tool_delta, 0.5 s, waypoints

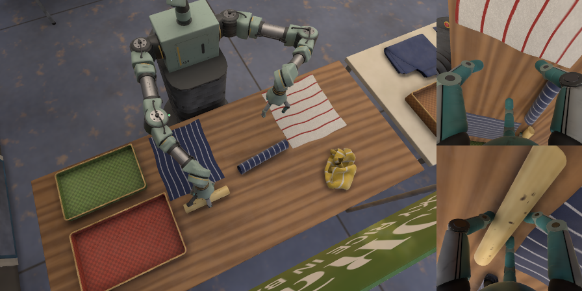R -51 1179 213, 7 98 -18, -40 19 89, 55, tips 0 -37 148, 30 19 147, -30 19 147. L 272 1084 636, 0 100 0, 96 0 -28, 99, tips 0 58 147, 50 -29 147, -50 -29 147. Base. Camera 1203, 0 93 37, 100 -1 0

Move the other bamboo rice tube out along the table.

R500500500500500500474t500517495i484489494m516489494 L500500500500500500501t500500500i500500500m500500500 B500500500
